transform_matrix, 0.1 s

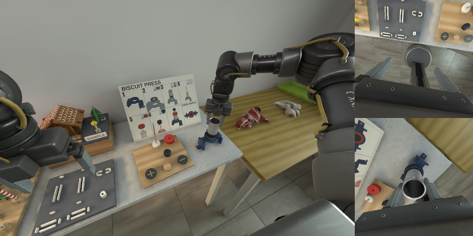R 537 -355 1000, 0 0 -100, -58 -81 0, 52. L 343 174 1154, 0 0 -100, 0 -100 0, 110. Base. Camera 131 -27 1440, 73 -24 -64, -31 -95 0
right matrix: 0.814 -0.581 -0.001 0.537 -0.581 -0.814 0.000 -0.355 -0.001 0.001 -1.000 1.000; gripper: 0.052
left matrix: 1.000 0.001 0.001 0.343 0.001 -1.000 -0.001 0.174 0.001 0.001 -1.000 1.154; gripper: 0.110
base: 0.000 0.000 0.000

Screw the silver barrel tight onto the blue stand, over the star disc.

right matrix: 0.423 -0.906 -0.001 0.537 -0.906 -0.423 0.000 -0.354 -0.001 0.001 -1.000 1.000; gripper: 0.046
left matrix: 1.000 0.001 0.001 0.343 0.001 -1.000 -0.001 0.174 0.001 0.001 -1.000 1.153
